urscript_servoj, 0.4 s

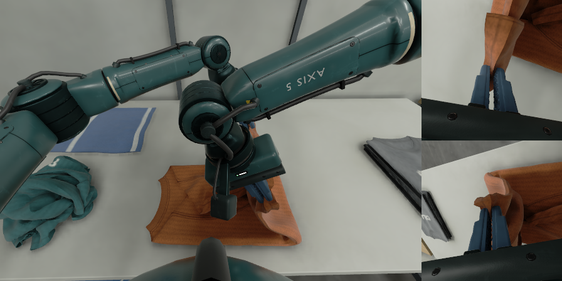R joints 120 11 -109 118 -64 96 -83, 300 -97 1031, -1 -50 -86, 0 86 -50, 4. L joints 89 8 -81 72 99 -73 61, 512 -101 1033, 0 -48 -88, 2 88 -48, 7. Torso joints 401. Base. Head 0 42. Camera 113 1 1335, 74 0 -67, 0 -100 0
servoj([2.0990, 0.1948, -1.9041, 2.0665, -1.1129, 1.6774, -1.4517]) # right
rq_move(246) # right
servoj([1.5529, 0.1460, -1.4081, 1.2541, 1.7287, -1.2689, 1.0662]) # left
rq_move(238) # left
set_torso([0.401])
set_base([0.000, 0.000, 0.0000])
set_head([0.0016, 0.7342])

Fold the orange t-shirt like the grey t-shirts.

servoj([2.1144, 0.2906, -1.9318, 2.1377, -1.1438, 1.6805, -1.4777]) # right
rq_move(252) # right
servoj([1.5726, 0.0563, -1.4355, 1.1668, 1.7430, -1.2445, 1.0667]) # left
set_base([-0.001, 0.028, 0.0003])
set_head([0.0015, 0.7355])
